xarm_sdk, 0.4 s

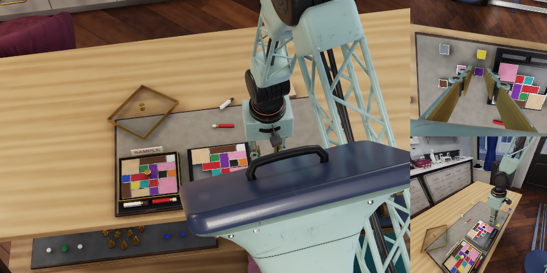R 665 163 855, 0 0 -100, 0 100 0, 36. Base. Camera -291 300 2301, 60 1 -80, -9 -99 -8
arm.set_servo_cartesian([664.7, 162.7, 854.7, 179.9, -0.1, -180.0])
arm.set_gripper_position(174)
base.move(0.0, 0.0, 0.0)

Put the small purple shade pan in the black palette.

arm.set_servo_cartesian([665.6, 163.6, 842.8, 180.0, -0.1, -180.0])
base.move(0.0, -0.2, 0.0)
